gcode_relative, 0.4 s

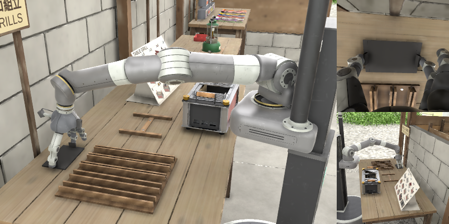R 722 390 32, 17 2 -98, 26 -96 3, 137, tips 0 -82 177, 30 109 168, 0 78 180, -30 111 168. Base. Camera -189 1216 724, 44 -80 -41, -87 -49 1

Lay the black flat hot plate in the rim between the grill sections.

G91 G1 X-1.9 Y-0.2 Z12.3 A0.0 B0.0 C0.0 S122.0
M100 (index) 0.0 -9.7 5.8
M100 (ring) 0.0 -8.3 4.5
